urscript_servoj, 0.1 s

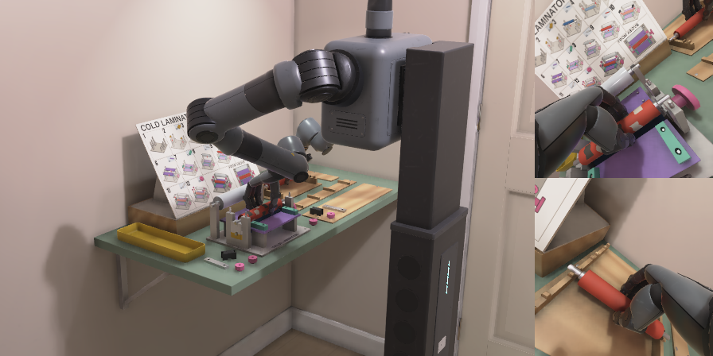R joints 49 64 -97 70 22 -9 85, 619 -408 29, 0 1 -100, 100 0 0, 25, tips 17 25 123, 25 67 124, 6 67 124, -14 67 121. L joints 63 30 -109 112 15 -78 120, 417 -37 79, 0 0 -100, -100 1 0, 26, tips 17 -26 124, 25 -68 124, 6 -68 125, -15 -69 121. Torso joints 760. Base. Camera -740 1518 799, 56 -77 -31, -80 -59 0
servoj([0.8500, 1.1172, -1.6997, 1.2185, 0.3896, -0.1616, 1.4814]) # right
rq_move(188) # right
set_thumb([0.017, 0.025, 0.123]) # right
set_index([0.025, 0.067, 0.124]) # right
set_middle([0.006, 0.067, 0.124]) # right
set_ring([-0.014, 0.067, 0.121]) # right
servoj([1.1014, 0.5278, -1.8994, 1.9492, 0.2585, -1.3647, 2.1000]) # left
rq_move(186) # left
set_thumb([0.017, -0.026, 0.124]) # left
set_index([0.025, -0.068, 0.124]) # left
set_middle([0.006, -0.068, 0.125]) # left
set_ring([-0.015, -0.069, 0.121]) # left
set_torso([0.760])
set_base([0.000, 0.000, 0.0000])

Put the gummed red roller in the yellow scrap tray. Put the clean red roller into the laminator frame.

servoj([0.8728, 1.1493, -1.7125, 1.2643, 0.3995, -0.1771, 1.4810]) # right
rq_move(228) # right
set_thumb([0.020, 0.056, 0.112]) # right
set_index([0.024, 0.050, 0.119]) # right
set_middle([0.006, 0.059, 0.121]) # right
set_ring([-0.014, 0.062, 0.119]) # right
servoj([1.1192, 0.5534, -1.8721, 2.0054, 0.2795, -1.3976, 2.0846]) # left
rq_move(226) # left
set_thumb([0.020, -0.057, 0.112]) # left
set_index([0.024, -0.051, 0.118]) # left
set_middle([0.006, -0.058, 0.121]) # left
set_ring([-0.015, -0.063, 0.119]) # left
set_base([0.000, 0.000, -0.0001])
